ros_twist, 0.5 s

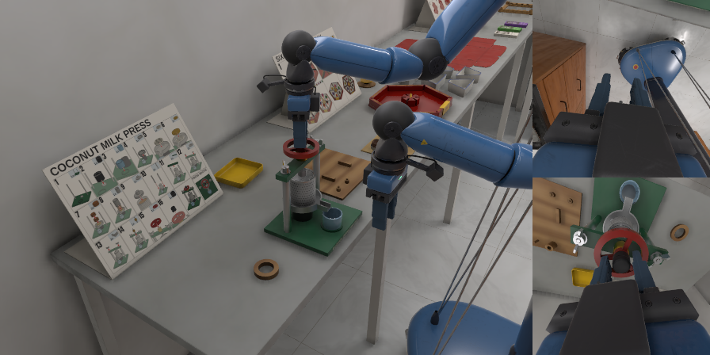R 580 6 251, 0 -1 -100, -5 100 -1, 36. L 380 200 175, 0 0 -100, -40 -92 0, 34. Base. Camera 436 1015 788, 19 -82 -54, -98 -19 -6

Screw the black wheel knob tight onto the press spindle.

right_twist: {linear: {x: 0.000, y: 0.000, z: 0.000}, angular: {x: 0.01, y: 0.00, z: 0.28}}
right_gripper: {position: 0.014}
left_twist: {linear: {x: 0.000, y: 0.000, z: 0.000}, angular: {x: 0.00, y: 0.00, z: 0.00}}
left_gripper: {position: 0.034}
cmd_vel: {linear: {x: 0.000, y: 0.000}, angular: {z: 0.000}}
